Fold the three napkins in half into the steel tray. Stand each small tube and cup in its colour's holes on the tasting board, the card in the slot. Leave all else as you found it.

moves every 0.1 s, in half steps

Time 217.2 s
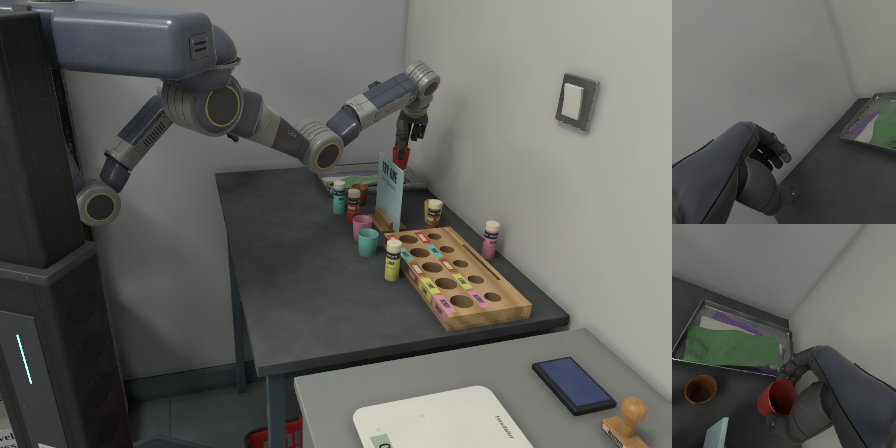C526 R548603586492600501513500599038t515519624i524572625m506573625r490543556l478542551e494580516 L441595594531589534480541411028t515475625i521432626m504432625r488431621l473429609e375613513

R496454498e500454502 L498456498e500458500
R498446496e502450502 L498448498e504454504
R498446498e504450502 L498448498e505454505
R498452498e502452502 L498452498e502456504
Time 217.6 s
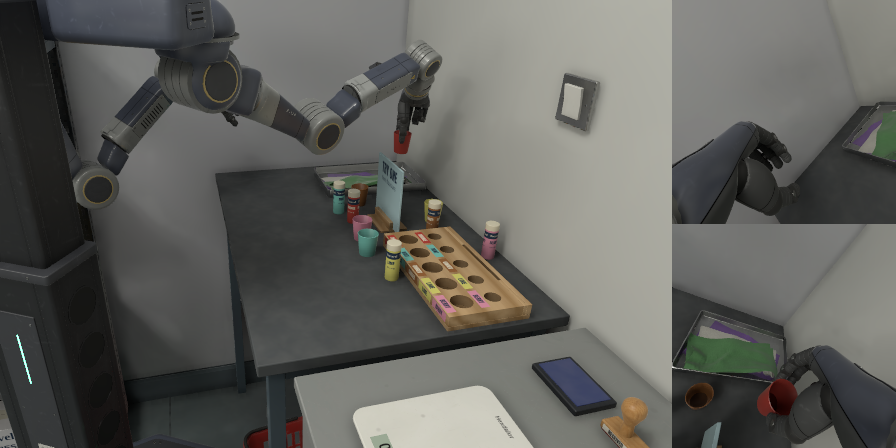C526 R548592586493600501513500599038t515519624i524572625m506573625r490543556l478542551e494570517 L441584594531589534480541411028t515475625i521432626m504432625r488431621l473429609e376604513

R498460498e500456500 L498462498e498460500
R496472498e500464498 L496474498e493466495
R496488498
hold
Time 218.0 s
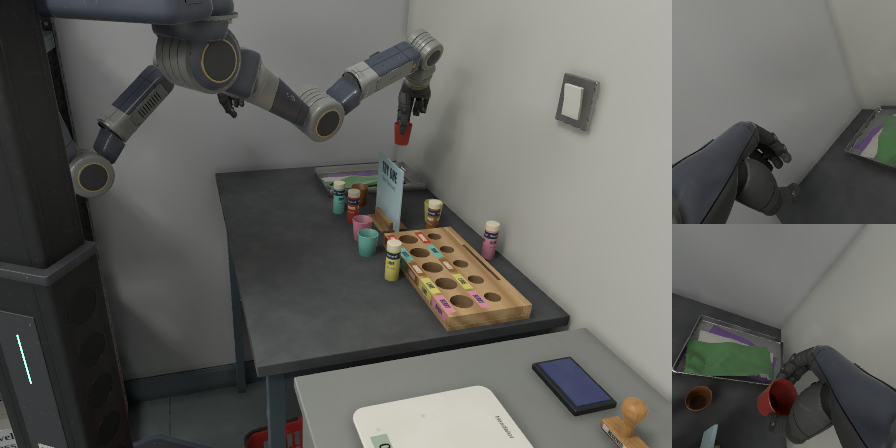C526 R548588586493600501513500599038t515519624i524572625m506573625r490543556l478542551e494563516 L440580594531589534480541411028t515475625i521432626m504432625r488431621l473429609e375597512

hold
hold
L498496498
R499496488500504500500
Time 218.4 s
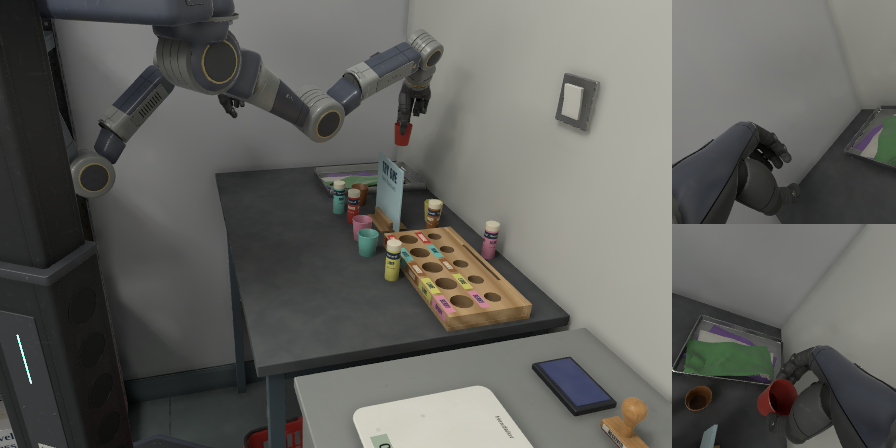C526 R548588586493600501514500599038t515519624i524572625m506573625r490543556l478542551e494563516 L441580594531589534480541411028t515475625i521432626m504432625r488431621l473429609e375597512

R505496457500514500500
R512496428500524498500 L498498498
R514496418500528498500
R512496418500528500500
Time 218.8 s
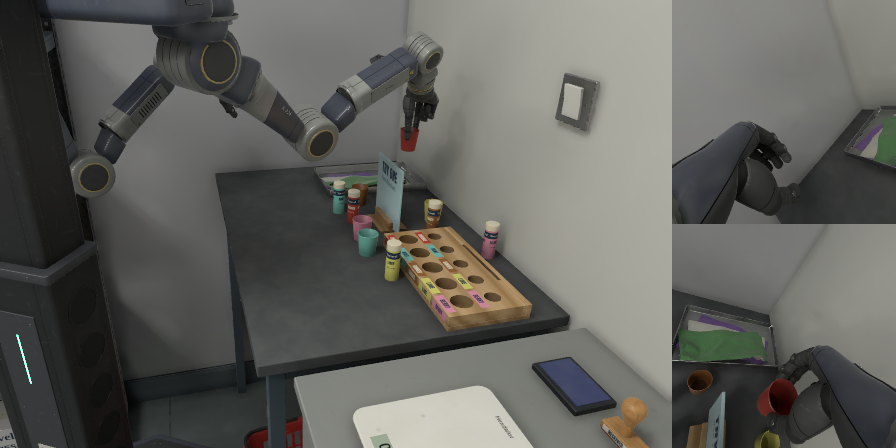C526 R551587571494600502531500595038t515519624i524572625m506573625r490543556l478542551e491572512 L441580594531589534480541411028t515475625i521432626m504432625r488431621l473429609e375597512

R514498418500528500500
R512500418500526500500
R506508417500526500500
R500518413498528500500
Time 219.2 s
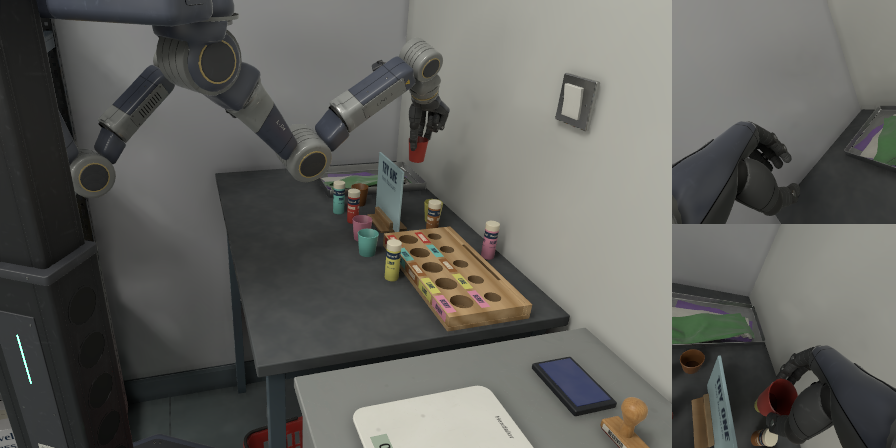C526 R554589553495600504550499587038t515519624i524572625m506573625r490543556l478542551e488580505 L441580594531589534480541411028t515475625i521432626m504432625r488431621l473429609e375597512

R498522412498528500500
R500520413500526500500
R500520413500526500500
R497524420500524502500
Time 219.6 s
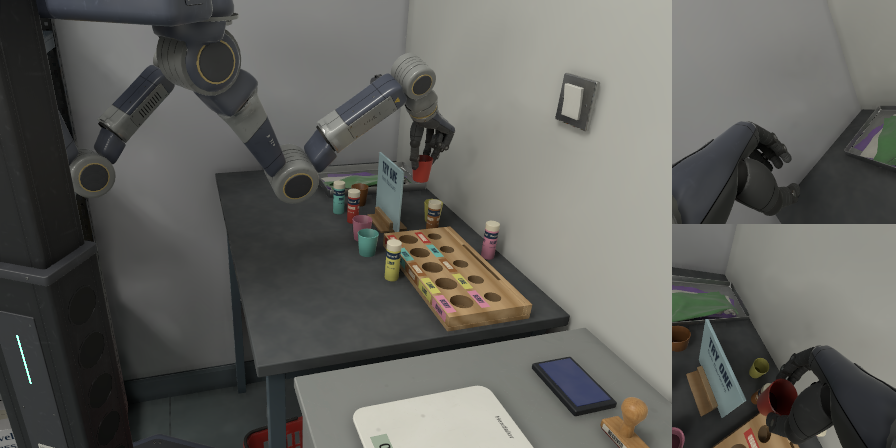C526 R554594534496600505567499574038t515519624i524572625m506573625r490543556l478542551e483589498 L441580594531589534480541411028t515475625i521432626m504432625r488431621l473429609e375597513

R489532443500520502500
R483540462498514500500
R480542470498512500500
R481544472500512500500
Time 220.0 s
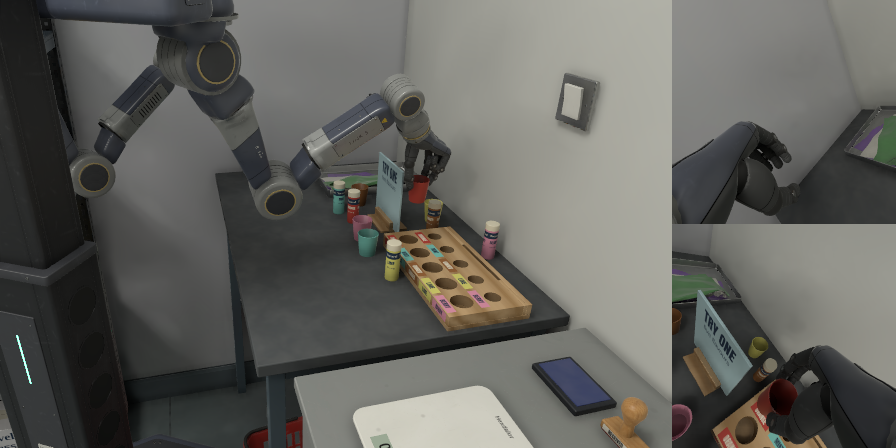C526 R551603526495600505575500566038t515519624i524572625m506573625r490543556l478542551e475595492 L441580594531589534480541411028t515475625i521432626m504432625r488431621l473429609e375597513

R481544472500512500500
R483542474500510500500
R488542481500508500500t501511498i498495499
R491542489500506500500
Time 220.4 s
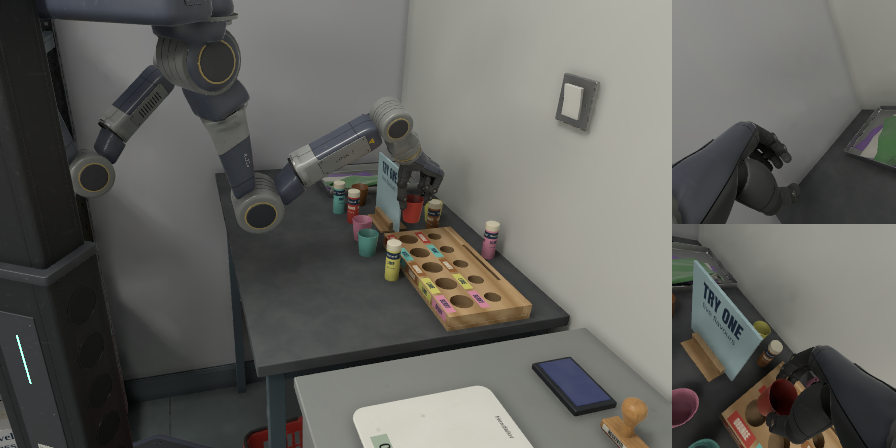C526 R548613521496600506579500561038t515519624i523572625m506573625r490543556l478542551e467600486 L441580594531589534480541411028t515475625i521432626m504432625r488431621l473429609e375597513

R493542493500504500500
R493536495500504500500
R496518496
R498502496500500498500
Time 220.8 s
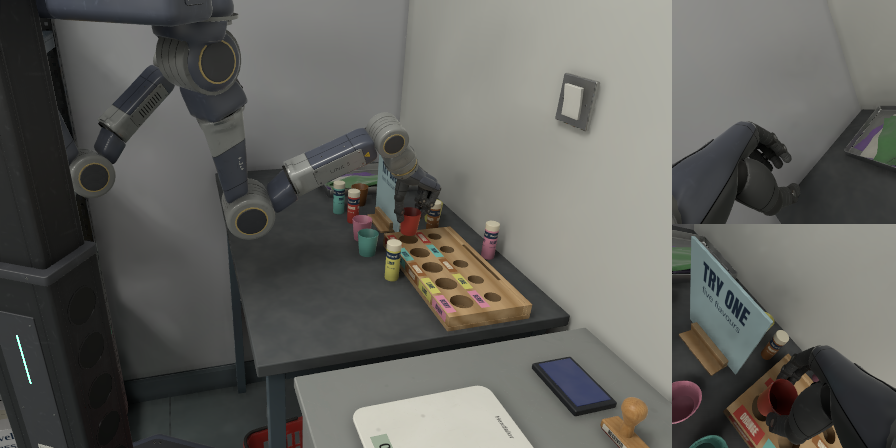C526 R548619520496600506581500559038t515519624i523572625m506573625r490543556l478542551e463601482 L441580594531589534480541411028t515475625i521432626m504432625r488431621l473429609e375597513

R498498498
hold
R496500498
R496508498
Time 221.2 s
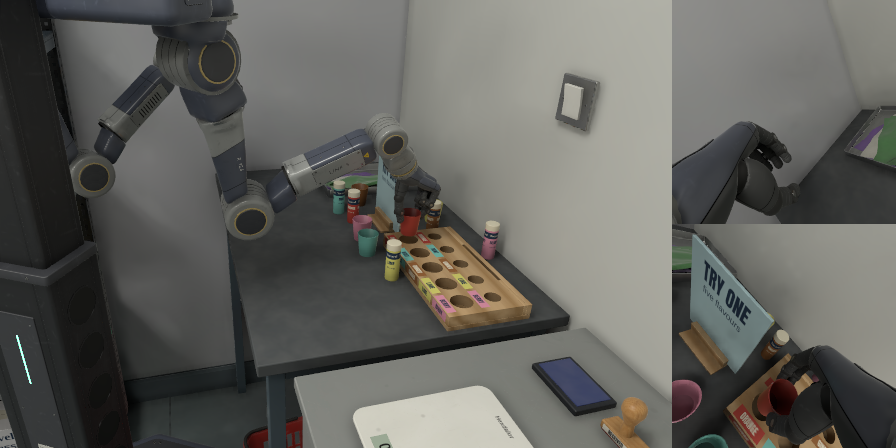C526 R548620520496600506581500559038t515519624i523572625m506573625r490543556l478542551e463602482 L441580594531589534480541411028t515475625i521432626m504432625r488431621l473429609e375597513

R498516498
R498518498
R498516498
R496516498
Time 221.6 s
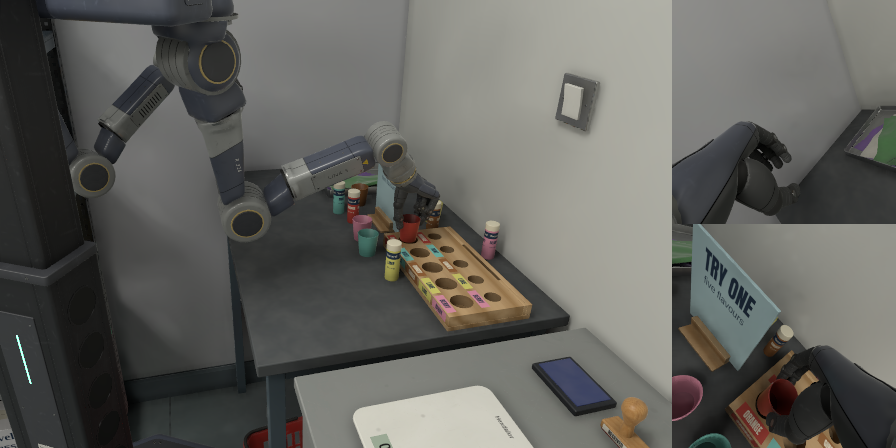C526 R548624520496600506581500559038t515519624i523572625m506573625r490543556l478542551e462602481 L441580594531589534480541411028t515475625i521432626m504432625r488431621l473429609e375597513

R496514498
R498512498
R498512498
R498512498
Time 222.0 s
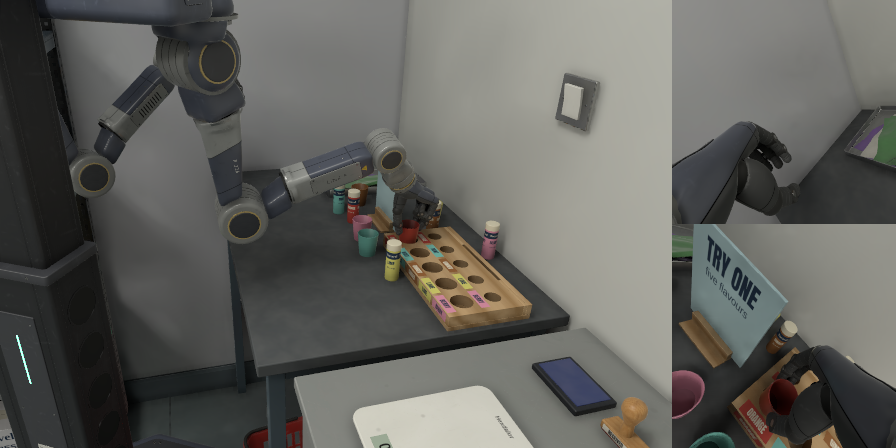C526 R548627520496600506581500559038t515519624i523572625m506573625r490543556l478542551e461602480 L441580594531589534480541411028t515475625i521432626m504432625r488431621l473429609e375597513

R498510498
hold
hold
R498498498t500509498i500496499
Rt500504500i500498500m500498500
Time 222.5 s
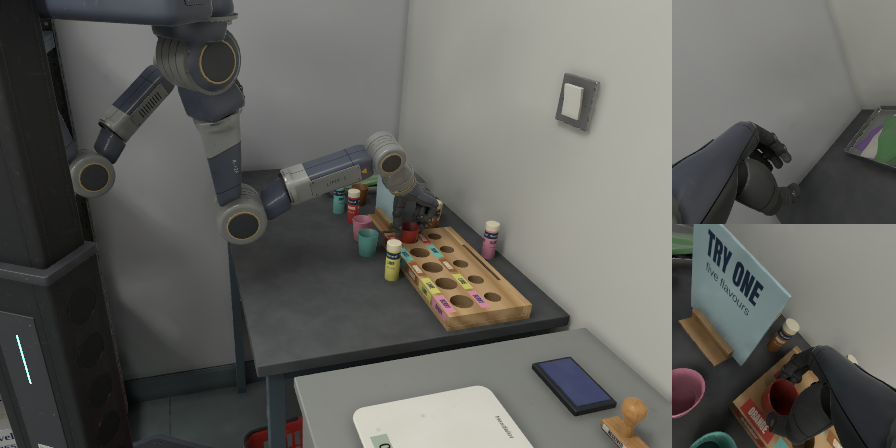C526 R548628520496600506581500559038t515519624i523572625m506573625r490543556l478542551e460603479 L441580594531589534480541411028t515475625i521432626m504432625r488431621l473429609e375597513

Rt500499500i500501500m500501500
Rt500498500i500502500m500502500
Rt500497500i500503500m500503500
Rt500497500i500504500m500504500
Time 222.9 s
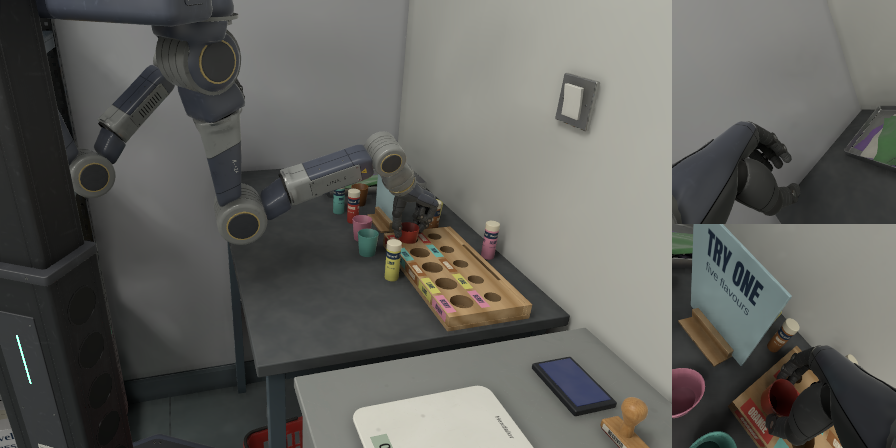C526 R548628520496600506581500559043t515517624i523575625m506575626r490543556l478542551e460603479 L441580594531589534480541411028t515475625i521432626m504432625r488431621l473429609e375597513

Rt500492500i500509500m500509500r500498502l500499501
Rr500498506l501498505
Rr500499504l500499504
Ri500502500r500500503l501499506
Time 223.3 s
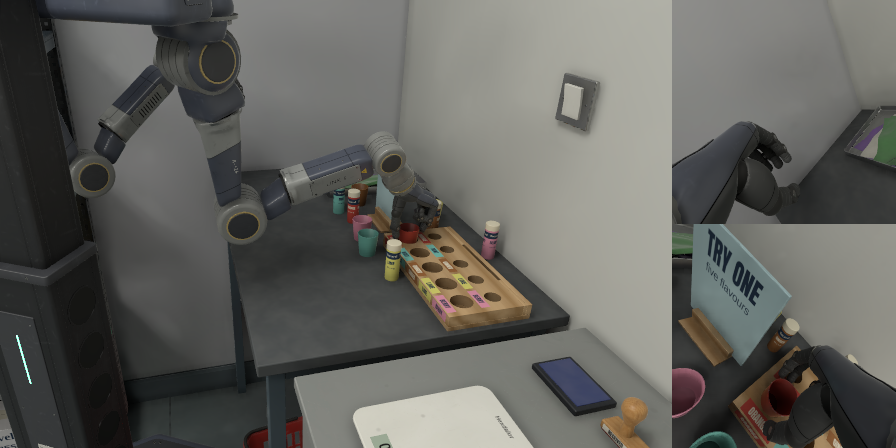C526 R548628520496600506581500559059t515510624i523583625m506584626r490541560l478540554e460603479 L441580594531589534480541411028t515475625i521432626m504432625r488431621l473429609e375597513

Rr500501504
Rl501499504
Rr500500502l500500502
Rr500500502
Rr500499501
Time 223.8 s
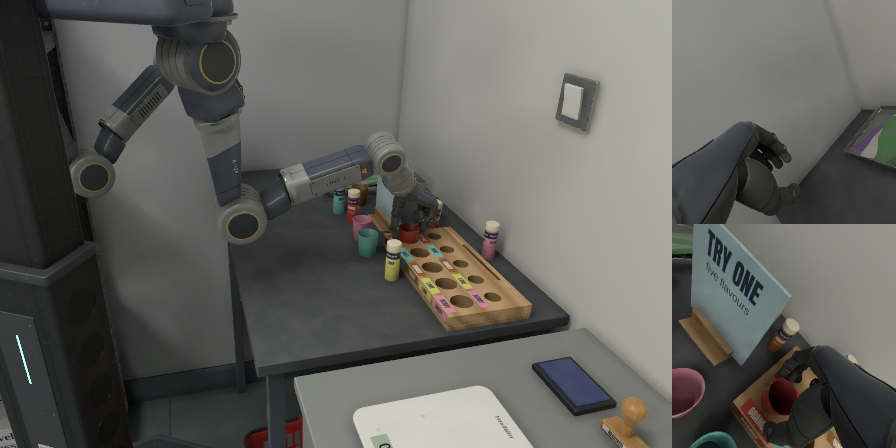C526 R548628520496600506581500559060t515509624i523584625m506584626r490541564l479539559e460603479 L441580594531589534480541411028t515475625i521432626m504432625r488431621l473429609e375597513

R498486498r500499501
R498472498r500499501
R498462498
R498462498
